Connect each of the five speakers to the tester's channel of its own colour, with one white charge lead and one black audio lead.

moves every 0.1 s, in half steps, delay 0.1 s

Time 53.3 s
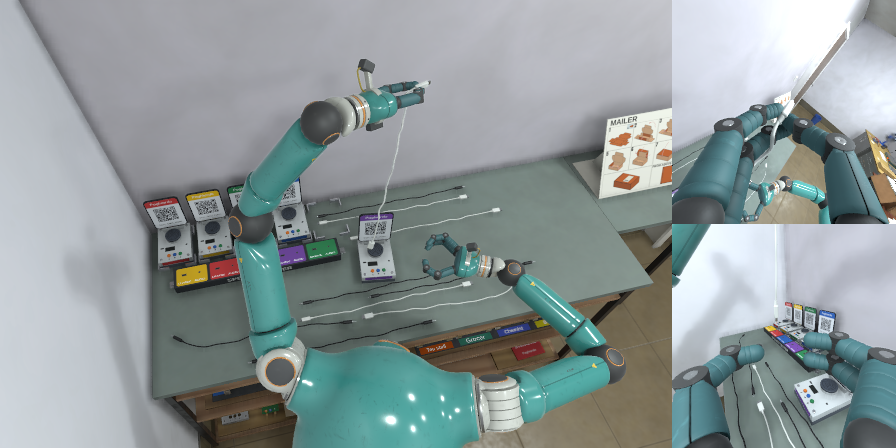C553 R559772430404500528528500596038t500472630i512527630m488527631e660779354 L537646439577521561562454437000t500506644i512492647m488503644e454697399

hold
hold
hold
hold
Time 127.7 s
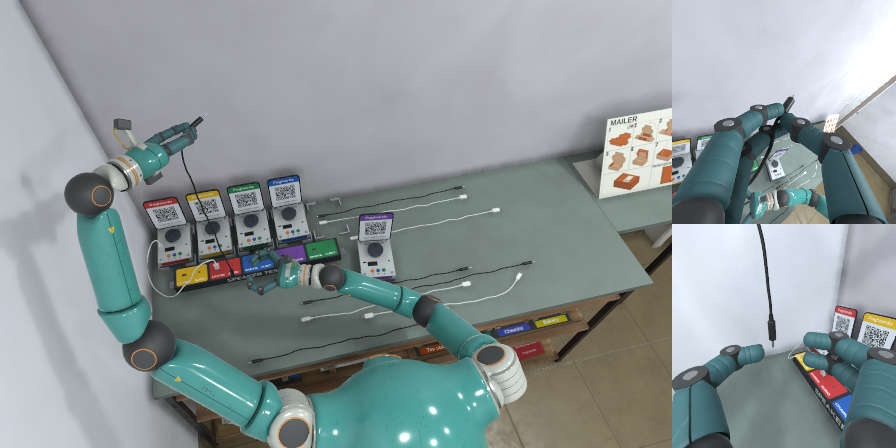C553 R437783423401500511511500599038t500472629i512527631m488527630e564809403 L426658424548520586582455465000t500504645i512492647m488499646e413708335

hold
hold
hold
hold
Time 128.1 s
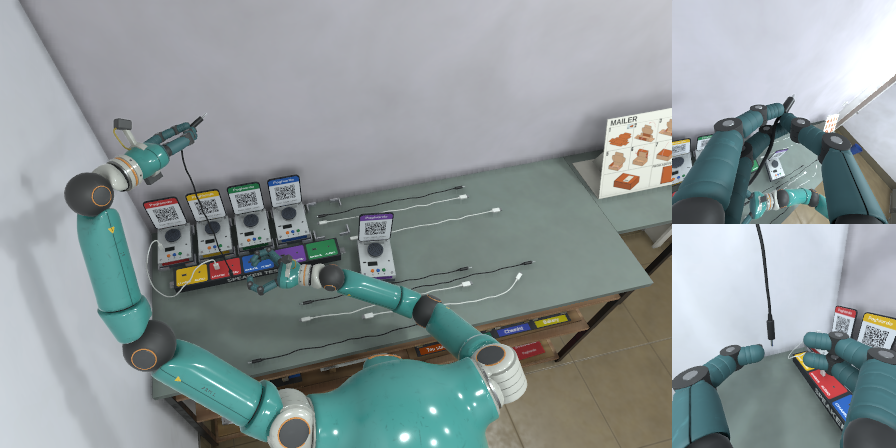C553 R437783423401500511511500599038t500472629i512527631m488527630e564809403 L426658424548520586582455465000t500504645i512492647m488499646e413708335

hold
hold
hold
hold
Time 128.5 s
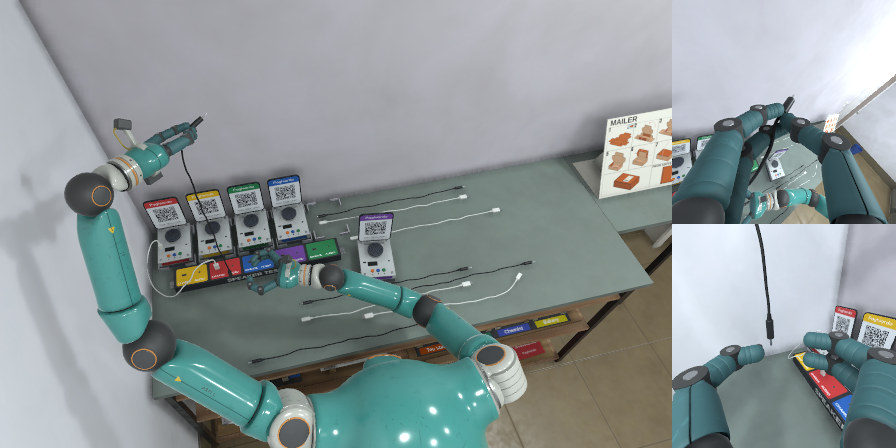C553 R437783423401500511511500599038t500472629i512527631m488527630e564809403 L426658424548520586582455465000t500504645i512492647m488499646e413708335

hold
hold
hold
hold
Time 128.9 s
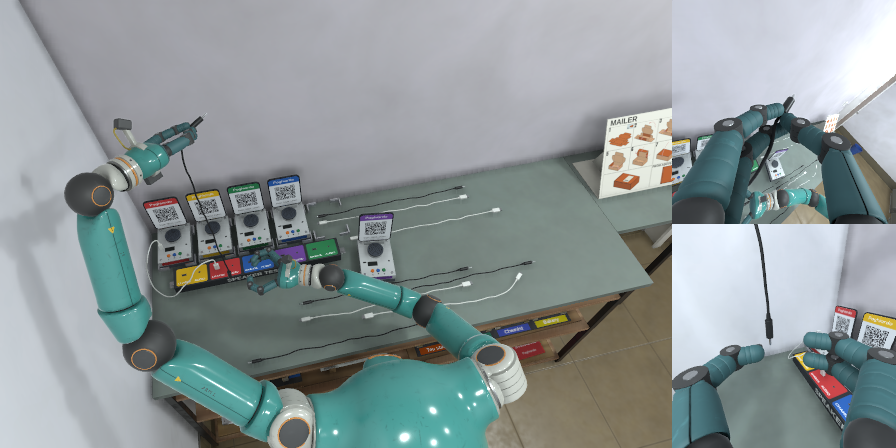C553 R437783423401500511511500599038t500472629i512527631m488527630e564809403 L426658424548520586582455465000t500504645i512492647m488499646e413708335

hold
hold
R498500500t500502500i500499500m500499500
R482502491498500504500t500506500i500495500m500495500
R466502483494500506500
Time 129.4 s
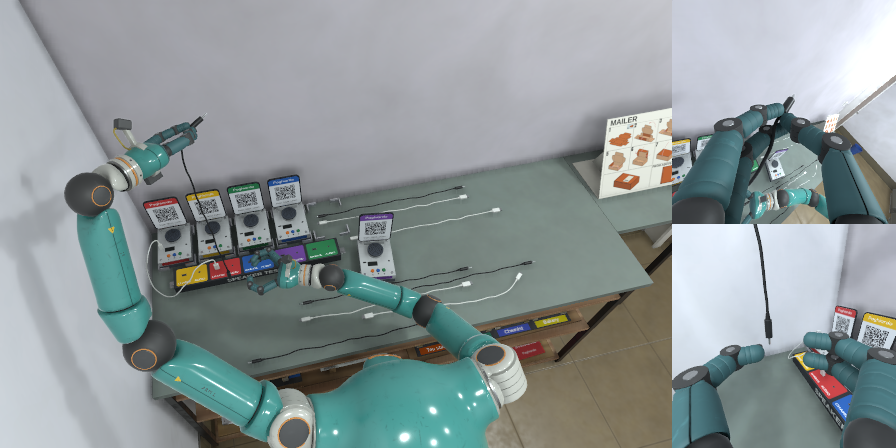C553 R437783423401500511511500599038t500472629i512527631m488527630e564809403 L426658424548520586582455465000t500504645i512492647m488499646e413708335

R462502489i500495500m500495500
R466500499498500502500t500502500i500497500
R472500503t500498500i500499500m500499500
R478500503t500501499i500498499m500498499
